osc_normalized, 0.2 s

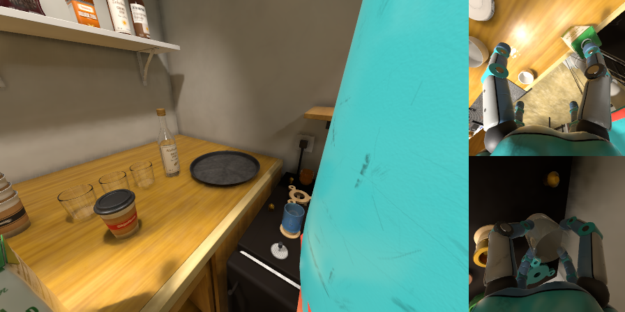R 15 -779 66, 0 -45 -89, -72 -62 31, 55, tips 0 -35 123, 35 0 123, 0 34 123, -34 0 123. L 477 103 428, 0 0 -100, 0 -100 0, 126, tips 0 73 123, 73 0 123, 0 -73 123, -73 0 123. Base. Head -58 25. Camera 124 -78 445, 48 -77 -42, -85 -53 0

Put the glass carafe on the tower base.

[0.132, 0.124, 0.087, 0.000, 0.000, 0.000, 0.36, 0.000, 0.000, 0.000, 0.000, 0.000, 0.000, 0.000, 0.000, 0.000, 0.000, 0.000, 0.000, 0.000, 0.000, 0.000, 0.000, 0.000, 0.000, -1.00, 0.000, 0.000, 0.000, 0.000, 0.000, 0.000, 0.000, 0.000, 0.000, 0.000, 0.000, 0.000, 0.000, 0.000, 0.000, 0.000, 0.000]
